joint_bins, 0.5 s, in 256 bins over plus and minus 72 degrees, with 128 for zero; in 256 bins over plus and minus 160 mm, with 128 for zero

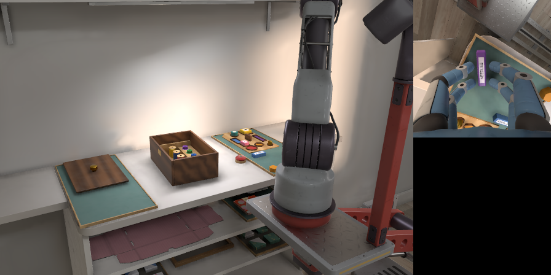R joints 131 29 124 0 27 -163, 4 -334 23, 0 0 -100, 85 53 0, 26, tips 19 -21 147, 18 21 146, -18 21 146, -18 -21 146. Torso joints 359. Base. Camera 953 686 601, -43 -83 -35, -89 46 0

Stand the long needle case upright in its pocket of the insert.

128 128 128 128 128 128 19 128 135 128 128 121 128 128 123 128 128 133 128 128 128 128 128
